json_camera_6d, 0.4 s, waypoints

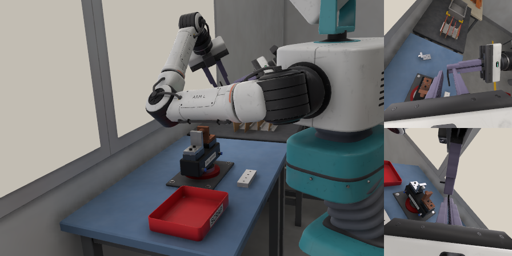R 126 -129 1250, -90 42 14, -21 -67 71, 4. L 102 -147 1220, 40 61 69, 89 -43 -14, 30. Base. Camera 1355, -6 -96 -27
{"right": {"position": [0.126, -0.129, 1.250], "rotation": [-0.392, -0.608, -0.690, -0.209, -0.672, 0.711], "gripper": 0.004}, "left": {"position": [0.102, -0.147, 1.220], "rotation": [-0.210, -0.669, 0.713, 0.892, -0.430, -0.140], "gripper": 0.030}, "base": [0.000, 0.000, 0.000]}

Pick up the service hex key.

{"right": {"position": [0.126, -0.129, 1.250], "rotation": [-0.393, -0.609, -0.690, -0.209, -0.671, 0.711], "gripper": 0.000}, "left": {"position": [0.102, -0.147, 1.220], "rotation": [-0.211, -0.669, 0.712, 0.892, -0.430, -0.140], "gripper": 0.000}, "base": [0.000, 0.000, 0.000]}
